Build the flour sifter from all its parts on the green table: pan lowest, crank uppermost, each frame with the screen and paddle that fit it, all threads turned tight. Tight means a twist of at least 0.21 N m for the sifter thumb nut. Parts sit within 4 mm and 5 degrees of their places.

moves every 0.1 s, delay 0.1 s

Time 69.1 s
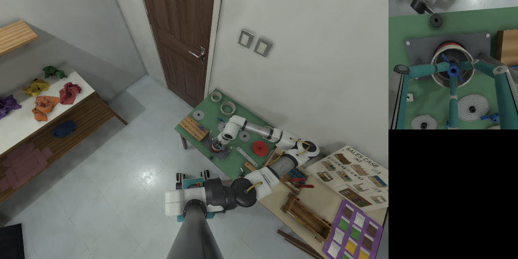C567 R547745321492600504478495597016t500486698i512507698m487508698e634659286

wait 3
Rt500511497i484490494m515491494
R499499499t500501500i500500501m500500501
R499498499t500499500i501500500m499500500
R500495500t500499500i501501500m499501500
R502481504t500498499i501501499m499501499
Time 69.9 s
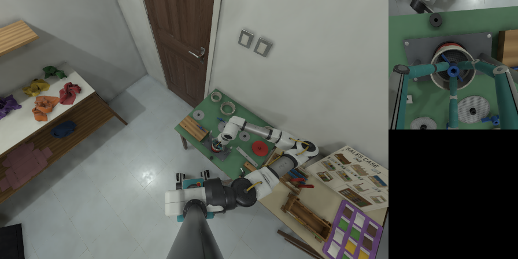C567 R547747321492600504478495597019t500484699i514508699m486509699e633660286

R506466512t500498499i502501499m498501499
R514460530t500497500m498501500
R521464549i503502501m498501501
R518471565t500497501i503502501m498501501e492491513
R509476571t500497501i503502501m498501501e487492524
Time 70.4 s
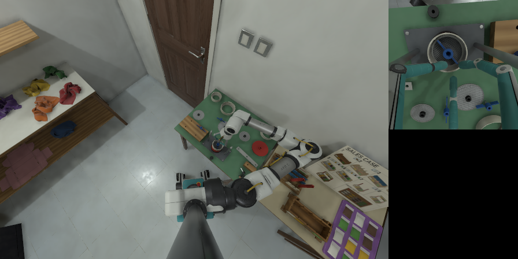C567 R551736329492600504478494597026t500481698i517509698m483510698e634657285

R499481562
R494487548m498501500
R494491531m499500500
R496494518
R498496508
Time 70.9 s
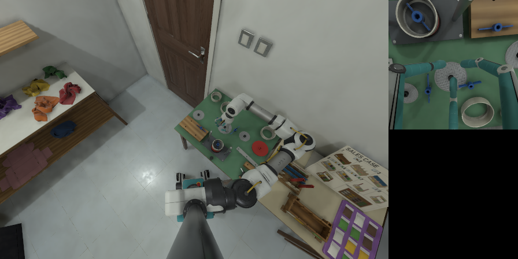C567 R552730352492600503477495597032t500478699i519511699m481512699e628655295

hold
hold
hold
B501500501
R499499499 B509500501
B524500502
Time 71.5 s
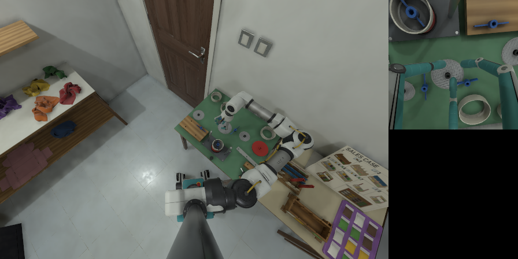C567 R552729355492600504477495597032t500478699i519511699m481511699e627654296

Rt500499500 B540500503
B550500504
B553501504
B549501503
B538500503
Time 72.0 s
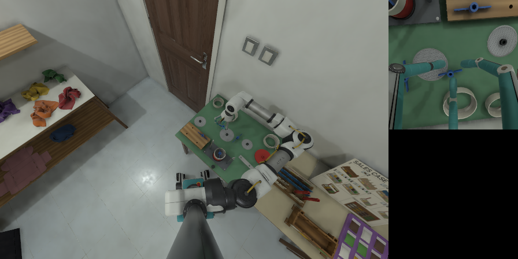C567 R552729354492600504478495597032t500477699i519511699m481511699e627654296

B522500502
hold
hold
hold
hold
